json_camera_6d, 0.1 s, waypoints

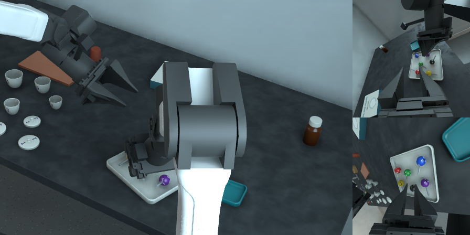R -30 87 1185, -37 33 87, 24 94 -25, 18. L -100 -44 1192, 76 64 9, -55 72 -42, 38. Camera 852, 8 -79 -61
{"right": {"position": [-0.030, 0.087, 1.185], "rotation": [0.898, -0.111, 0.426, 0.236, 0.938, -0.254], "gripper": 0.018}, "left": {"position": [-0.100, -0.044, 1.192], "rotation": [0.336, -0.269, -0.903, -0.552, 0.720, -0.420], "gripper": 0.038}}

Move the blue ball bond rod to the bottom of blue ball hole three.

{"right": {"position": [0.005, 0.096, 1.184], "rotation": [0.880, -0.005, 0.475, 0.138, 0.959, -0.246], "gripper": 0.018}, "left": {"position": [-0.092, -0.038, 1.187], "rotation": [0.301, -0.266, -0.916, -0.594, 0.699, -0.399], "gripper": 0.037}}
